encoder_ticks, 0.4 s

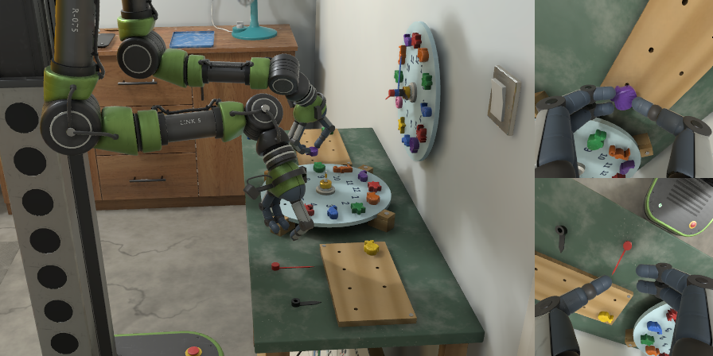R joints -10 -18 109 -42 -77 -105, 383 -245 70, 4 -5 -100, -51 86 -6, 29, tips 0 -24 129, 12 23 131, -12 23 131. L joints -8 -6 95 -29 -54 -135, 491 213 46, 6 3 -100, 89 45 7, 20, tips 0 19 129, 12 -19 131, -12 -19 131. Torso joints 746. Base. Camera 277 -1315 728, 6 89 -44, 100 -7 -1
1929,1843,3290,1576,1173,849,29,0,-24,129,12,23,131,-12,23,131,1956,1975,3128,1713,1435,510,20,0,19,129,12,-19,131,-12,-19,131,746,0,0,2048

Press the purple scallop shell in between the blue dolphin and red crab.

2151,1883,3225,1581,1233,813,30,0,-24,129,12,22,131,-12,23,131,1781,1961,3194,1641,1296,647,6,0,10,124,12,-10,127,-12,-11,127,746,0,0,2048
